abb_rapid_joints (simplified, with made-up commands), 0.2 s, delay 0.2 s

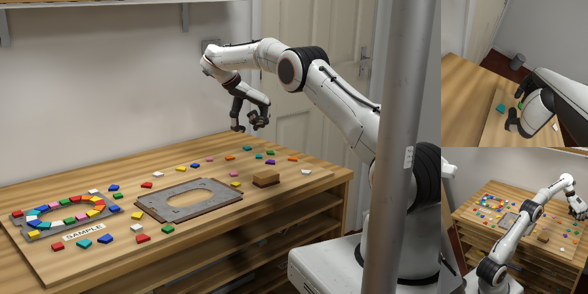R joints -9 58 42 -69 103 67, 815 -18 79, 0 1 -100, 7 -100 -1, 15, tips 25 41 155, 24 93 156, 9 61 105, -14 57 94, -30 55 85. Torso joints 447. Base. Camera -536 608 550, 88 -34 -33, -36 -93 -1
MoveAbsJ [-8.7,57.7,41.9,-68.5,102.6,67.3], v10, fine, tool0;
g_MoveTo 14.9;
Set_thumb [24.6,40.9,154.6];
Set_index [24.3,92.7,156.2];
Set_middle [9.0,61.5,105.2];
Set_ring [-13.9,57.2,93.7];
Set_little [-30.4,55.4,84.7];
Set_torso [447.1];
Set_base [0.0,0.0,0.0];

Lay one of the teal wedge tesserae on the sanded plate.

MoveAbsJ [-8.5,62.5,38.1,-68.5,103.0,69.4], v100, fine, tool0;
g_MoveTo 15.2;
Set_thumb [24.7,40.8,154.7];
Set_index [24.4,93.1,156.2];
Set_middle [8.2,61.7,105.1];
Set_ring [-14.7,57.2,93.7];
Set_little [-30.0,56.1,84.4];
Set_base [-0.2,0.0,0.0];
